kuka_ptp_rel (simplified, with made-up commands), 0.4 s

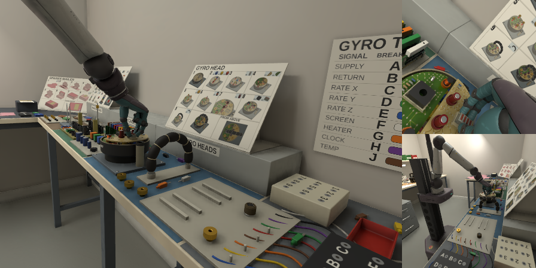R joints 11 21 23 112 -51 17 53, 551 74 909, 0 0 -100, 100 0 0, 10, tips 15 33 124, 24 59 125, 6 57 125, -10 43 56, -22 42 51. Torso joints 603. Base. Camera 165 -587 1081, 72 66 -21, 68 -73 7

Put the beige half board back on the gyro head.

PTP_REL {A1 -0.63, A2 0.22, A3 -0.64, A4 0.04, A5 -0.61, A6 -0.28, A7 0.75}
GRIP(0.0)
